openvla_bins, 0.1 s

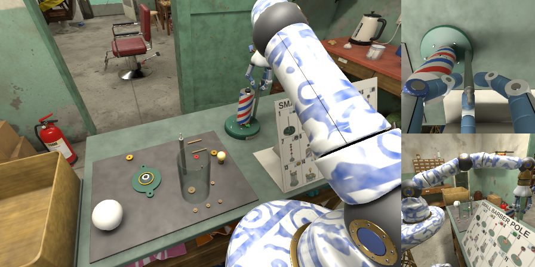R 233 -190 798, 4 75 66, 99 8 -14, 19, tips 0 -17 146, 15 8 146, -15 9 146. Base. Camera 589, -1 -75 -66

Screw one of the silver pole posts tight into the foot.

128 128 128 127 96 100 35 128 128 128 128 128 128 128 128 129 128 128 128
